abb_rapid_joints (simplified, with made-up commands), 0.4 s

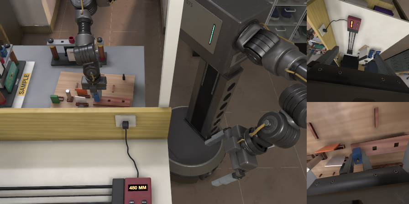R joints 81 28 -110 91 -66 -9 100, 515 -228 62, 0 0 -100, -80 61 0, 23. L joints 150 74 -124 108 -71 22 95, 499 454 468, 47 -33 -82, 57 82 0, 110. Torso joints 826. Base. Camera 867 605 1226, -38 -44 -81, -79 61 4
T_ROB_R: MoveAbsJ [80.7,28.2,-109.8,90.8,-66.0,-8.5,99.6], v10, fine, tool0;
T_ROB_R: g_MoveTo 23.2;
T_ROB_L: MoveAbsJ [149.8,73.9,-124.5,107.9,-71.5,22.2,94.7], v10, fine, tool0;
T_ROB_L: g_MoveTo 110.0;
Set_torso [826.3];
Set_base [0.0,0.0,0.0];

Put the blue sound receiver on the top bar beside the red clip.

T_ROB_R: MoveAbsJ [90.2,38.4,-111.6,99.3,-68.6,-3.4,80.2], v300, fine, tool0;
T_ROB_R: g_MoveTo 13.4;
T_ROB_L: MoveAbsJ [149.7,73.9,-124.5,108.1,-71.4,22.0,95.0], v10, fine, tool0;
Set_torso [827.1];
